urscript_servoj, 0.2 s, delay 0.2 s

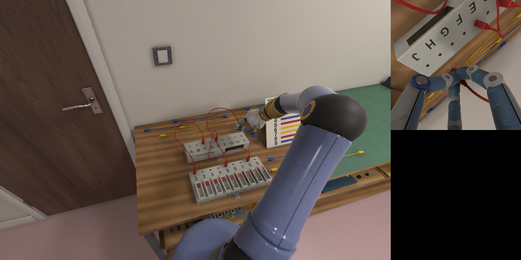R joints 57 35 23 94 30 48 -86, 555 -233 936, 47 35 -81, 73 36 58, 1, tips 0 -2 142, 11 3 145, -12 4 145. Torso joints 480. Base. Head -15 44. Camera 19 129 1509, 70 -19 -69, -26 -97 0
servoj([0.9976, 0.6084, 0.4055, 1.6328, 0.5165, 0.8388, -1.5025])
rq_move(253)
set_thumb([0.000, -0.002, 0.142])
set_index([0.011, 0.003, 0.145])
set_middle([-0.012, 0.004, 0.145])
set_torso([0.480])
set_base([0.000, 0.000, 0.0000])
set_head([-0.2640, 0.7664])

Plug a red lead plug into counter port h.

servoj([1.0088, 0.6412, 0.4145, 1.6634, 0.5368, 0.7882, -1.5369])
rq_move(229)
set_thumb([0.000, 0.006, 0.137])
set_index([-0.020, -0.007, 0.122])
set_middle([0.018, -0.005, 0.123])
set_base([0.000, 0.000, -0.0002])
